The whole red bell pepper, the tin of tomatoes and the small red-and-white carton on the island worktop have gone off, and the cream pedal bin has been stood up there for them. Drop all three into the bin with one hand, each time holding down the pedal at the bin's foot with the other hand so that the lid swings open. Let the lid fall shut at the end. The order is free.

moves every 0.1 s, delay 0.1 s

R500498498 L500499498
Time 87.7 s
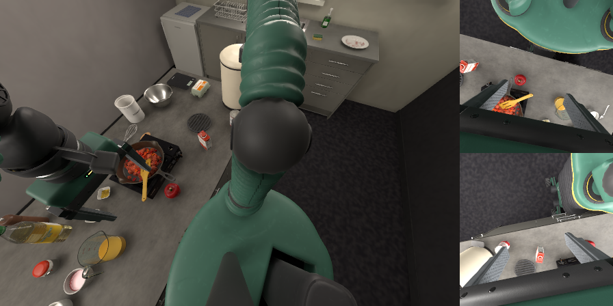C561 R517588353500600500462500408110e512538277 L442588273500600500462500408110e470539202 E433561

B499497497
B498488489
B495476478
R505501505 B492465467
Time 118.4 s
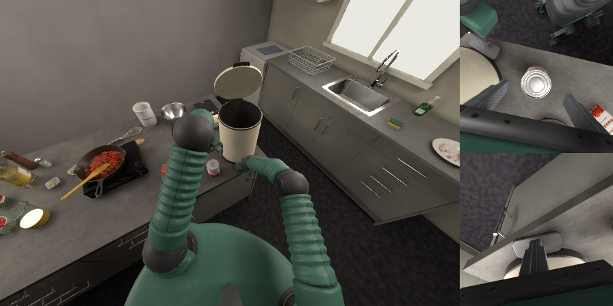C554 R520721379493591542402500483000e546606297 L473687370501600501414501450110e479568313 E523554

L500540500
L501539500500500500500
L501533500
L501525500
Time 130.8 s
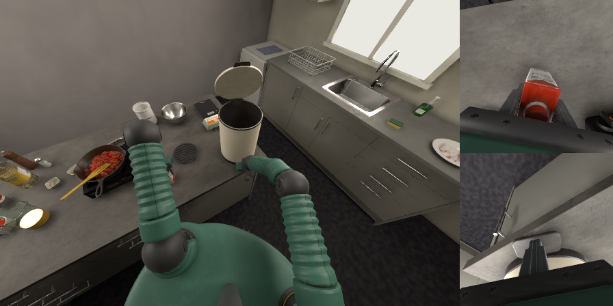C554 R521721379493591541402500483000e547606296 L406707359500600500401500485046e439578321 E523554

L501458501
L501454501
L500457500
L500464501
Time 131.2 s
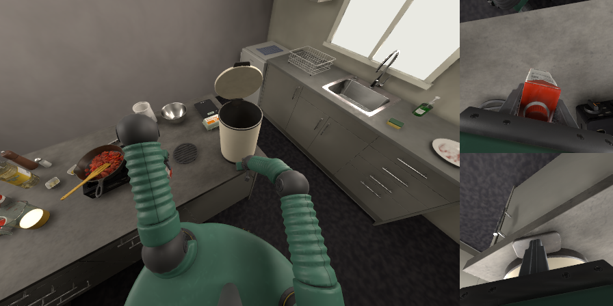C554 R521721379493591541402500483000e547606297 L406689359500600500401500484046e443568315 E523554

L501473501
L501480501
L500489500
L500495500
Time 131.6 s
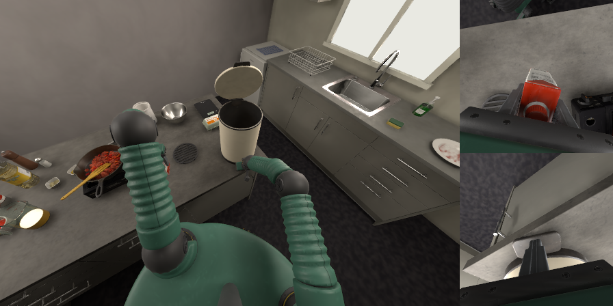C554 R521721379493591541402500483000e547606296 L406681359500600500401500484046e445564312 E523554

hold
hold
L507490503e508499501
L514481506e512494497
L522469510501501500500e515488491
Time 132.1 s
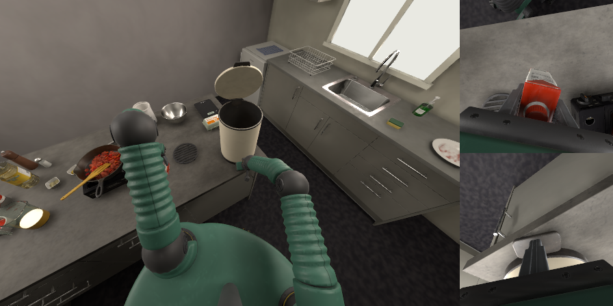C554 R521721379493591541402500483000e547606296 L407679360501600500401501485046e448563311 E523554

L528460513502502500500e516484486
L531455515503503500500
L532454516504503500500
L533454516505504500500
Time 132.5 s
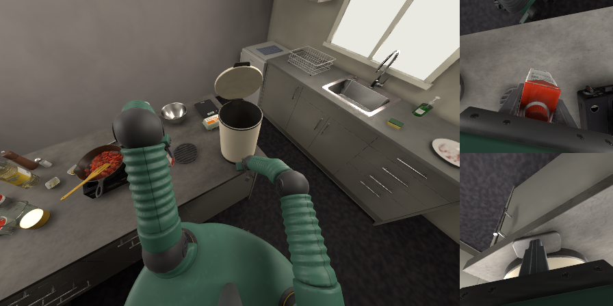C554 R521721379493591541402500483000e547606297 L418664365500600504401501488046e455555304 E523554

L533454516506505499500
L534454516506505499500
L534455517507505499500
L535456518507505500500
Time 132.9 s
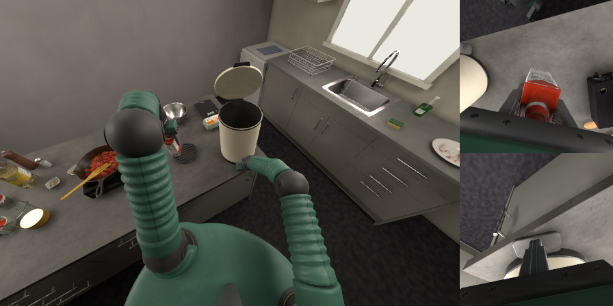C554 R521721379493591542402500483000e546606297 L432645372501599512400502494046e459549295 E523554

L537457519507505499500
L539459520506505499500
L540462520506506499500
L543464520507506500500
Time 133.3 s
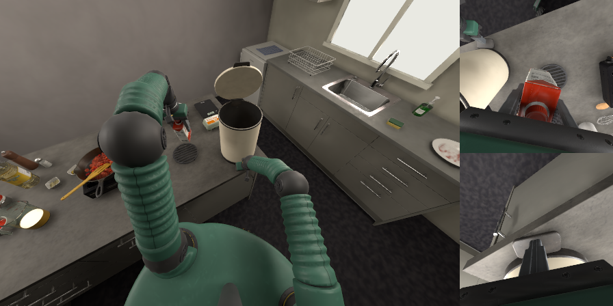C554 R520721379493591542402500483000e546606297 L448628380503598521400503502046e462547290 E523554

L544467521507505500500
L546470521507505499500
L547473522507505499500
L549477523507505499500
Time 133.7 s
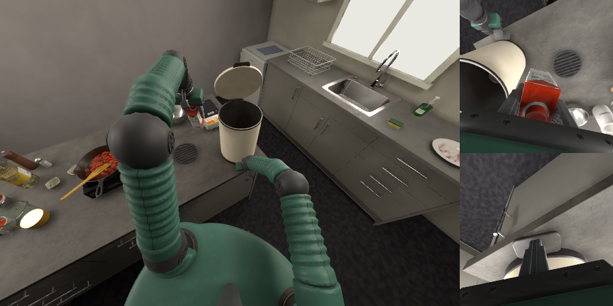C554 R520721379493591541402500483000e546606297 L466615389506595531401503510046e466548291 E523554

L551481524507506499500
L552486524507506499500
L552490524507505500500
L552495524507505500500
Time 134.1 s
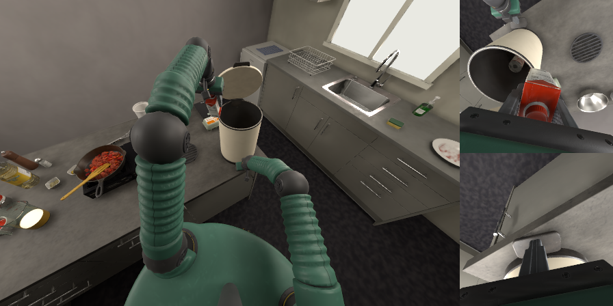C554 R520721379493591541402500483000e546606296 L487608399509592539402502518046e473552297 E523554

L551502524507505499500
L546515524506504499500
L540527523505503499500
L530538521504502499500
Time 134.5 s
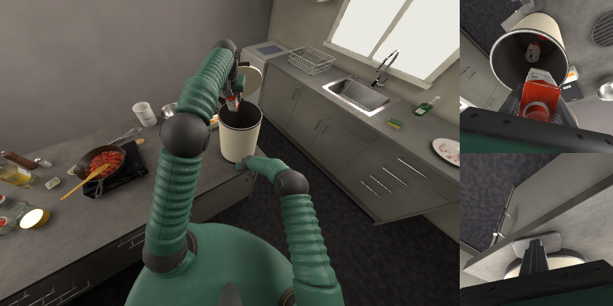C554 R520721379493591541402500483000e546606296 L507612410512588546403500524046e480560304 E523554

L520546517
L511551514501501500500
L505552511
L501547509
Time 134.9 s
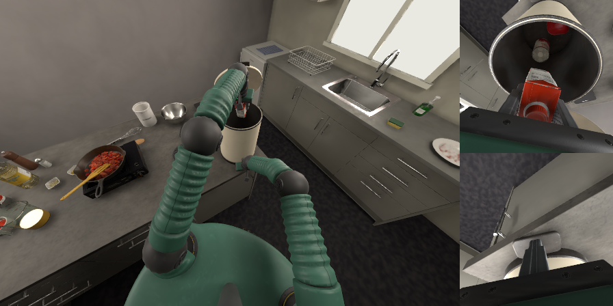C554 R520721378493591541402500483000e546606296 L516632417513587548404500526046e484568310 E523554

L500540507
L499531505
L499524504500500500540
L499513502500500500540
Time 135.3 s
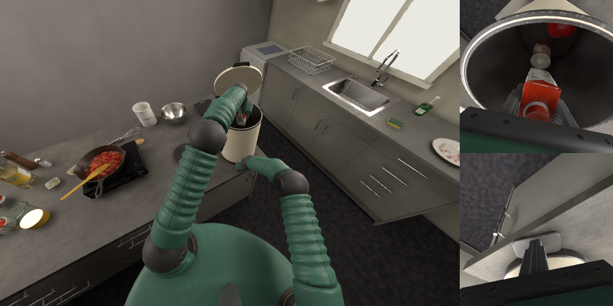C554 R520721378493591541402500483000e546606296 L516649420513587548404500526046e486573314 E523554

L500503501500500500540
L500501499500500500540
L500501500500500500536
hold
